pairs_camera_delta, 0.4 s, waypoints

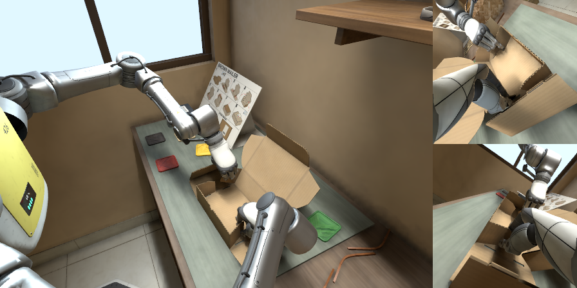R 80 262 759, -15 68 72, -45 -69 56, 0, tips 18 47 133, 19 60 135, 7 48 67, -11 47 60. L 32 119 912, 15 62 77, -51 -62 59, 0, tips 17 -41 134, 18 -55 135, 7 -48 75, -11 -44 67. Base. Camera 690, -6 -82 -58

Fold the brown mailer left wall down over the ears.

R: position x=-1 y=+4 z=+2 rotation rx=-0.1 ry=+0.1 rz=+0.2 thumb thumb_x=+10 thumb_y=+32 thumb_z=-18 index index_x=+5 index_y=-31 index_z=-17 middle middle_x=+0 middle_y=+0 middle_z=+0 ring ring_x=+0 ring_y=-1 ring_z=+0 | L: position x=-13 y=+22 z=+6 rotation rx=+0.1 ry=-0.7 rz=+0.4 grip=+1 thumb thumb_x=+4 thumb_y=-32 thumb_z=-16 index index_x=+7 index_y=+32 index_z=-19 middle middle_x=+0 middle_y=+0 middle_z=-5 ring ring_x=+0 ring_y=-1 ring_z=-4 | base forward=+0 left=+0 turn_left=+0.0
